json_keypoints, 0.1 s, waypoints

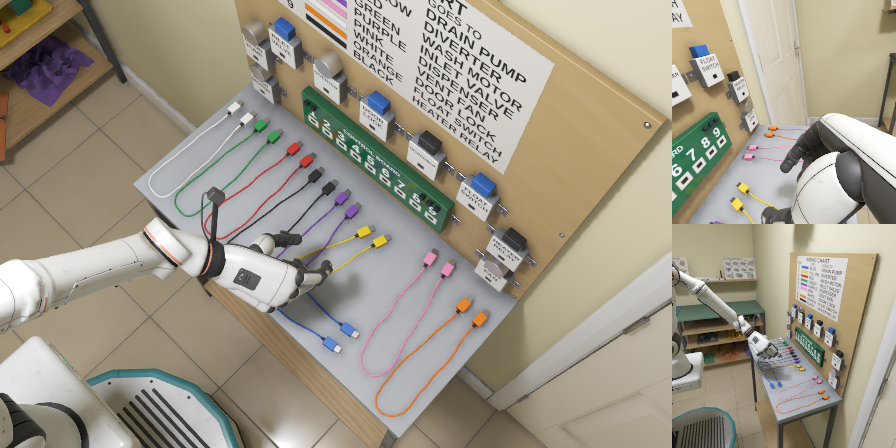R 639 -103 145, 70 1 -71, 1 -100 0, 34, tips 22 28 177, 22 105 178, 9 61 106, -14 57 93, -30 56 84. Base. Camera 362 -459 1368, 27 27 -92, 69 -72 -1
{"arm": {"points": [555.1, -103.5, 230.9, 638.9, -75.7, 145.3, 639.6, -129.5, 145.5], "thumb": [21.6, 28.0, 176.5], "index": [21.7, 104.8, 178.1], "middle": [8.7, 61.5, 105.8], "ring": [-13.8, 56.8, 93.3], "little": [-29.8, 55.6, 84.3]}, "base": [0.0, 0.0, 0.000]}

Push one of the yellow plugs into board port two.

{"arm": {"points": [547.9, -107.8, 226.0, 632.4, -86.6, 140.3, 631.6, -132.4, 140.5], "thumb": [21.6, 35.5, 176.5], "index": [21.7, 96.8, 178.1], "middle": [8.6, 61.8, 105.3], "ring": [-13.9, 56.9, 94.4], "little": [-29.8, 55.5, 84.6]}, "base": [0.2, 0.2, -0.001]}
